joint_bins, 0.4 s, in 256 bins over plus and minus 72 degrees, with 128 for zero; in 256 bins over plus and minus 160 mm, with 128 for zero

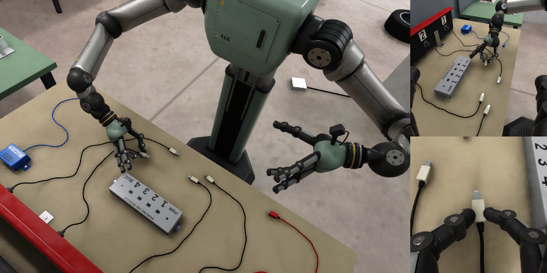R joints 38 51 -49 92 -63 19 105, 497 -136 45, -1 81 -58, 98 12 15, 7, tips 0 -12 143, 23 85 142, 0 13 146, -23 86 141. L joints -13 62 41 126 -67 41 150, 419 261 358, 30 -91 -28, -95 -30 -4, 126, tips 0 76 145, 23 -103 129, 0 -74 147, -23 -103 129. Torso joints 795. Base. Camera 826 247 853, -54 -23 -81, -54 83 12

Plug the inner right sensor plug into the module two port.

150 124 121 131 119 126 85 0 128 128 128 128 127 129 128 128 127 128 127 128 128 128 128 128 128 128 128 255 128 128 128 128 128 128 128 128 128 128 128 128 128 128 128 128
